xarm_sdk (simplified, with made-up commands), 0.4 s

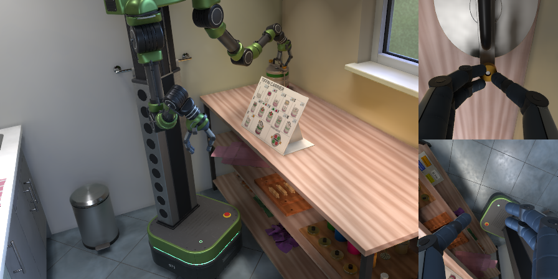R 395 -338 1011, -1 0 -100, -83 -56 1, 48, tips 0 -33 146, 12 32 146, -12 32 147. L 183 863 987, 0 0 -100, 64 77 0, 7, tips 0 13 145, 12 -11 146, -12 -10 146. Base. Camera 1292 -1418 1762, -55 70 -45, 81 58 -9
right.set_servo_cartesian([395.5, -338.4, 1010.8, 179.5, 0.0, -56.2])
right.set_gripper_position(324)
right.move_thumb(0.0, -33.3, 145.5)
right.move_index(11.5, 32.1, 146.5)
right.move_middle(-11.5, 31.9, 146.8)
left.set_servo_cartesian([183.2, 863.4, 987.4, -179.9, 0.0, 140.2])
left.set_gripper_position(44)
left.move_thumb(0.0, 12.8, 145.3)
left.move_index(11.5, -11.2, 145.7)
left.move_middle(-11.5, -10.5, 145.6)
base.move(0.0, 0.0, 0.0)

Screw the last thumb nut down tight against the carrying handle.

right.set_servo_cartesian([395.2, -337.3, 1011.2, 179.4, -0.1, -56.2])
right.set_gripper_position(328)
right.move_thumb(0.0, -33.5, 145.6)
right.move_index(11.5, 32.3, 146.5)
right.move_middle(-11.5, 32.0, 146.8)
left.set_servo_cartesian([182.8, 862.0, 981.7, -180.0, 0.2, 85.6])
left.set_gripper_position(46)
left.move_thumb(0.0, 10.8, 145.5)
left.move_index(11.5, -11.8, 148.2)
left.move_middle(-11.5, -14.4, 149.1)
